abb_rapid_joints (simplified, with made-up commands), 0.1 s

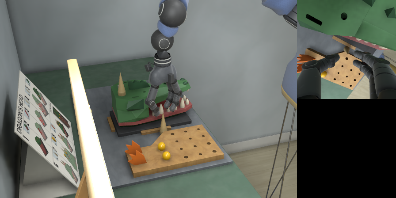R joints 126 19 -126 114 -57 22 -32, 684 -39 128, 0 0 -100, -84 -54 0, 40, tips 0 -32 177, 15 31 178, -15 31 178. Torso joints 635. Base. Camera 870 1090 809, -10 -87 -49, -99 13 -3
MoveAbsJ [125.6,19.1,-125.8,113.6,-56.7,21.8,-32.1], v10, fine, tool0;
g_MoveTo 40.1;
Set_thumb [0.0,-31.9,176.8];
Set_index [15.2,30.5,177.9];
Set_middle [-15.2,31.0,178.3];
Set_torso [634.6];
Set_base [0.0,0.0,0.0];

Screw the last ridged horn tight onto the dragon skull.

MoveAbsJ [123.3,18.6,-126.4,113.0,-56.1,19.6,-32.2], v150, fine, tool0;
g_MoveTo 30.6;
Set_thumb [0.0,-27.6,176.8];
Set_index [15.2,26.1,177.9];
Set_middle [-15.2,25.8,178.3];
Set_base [-0.1,0.0,0.0];
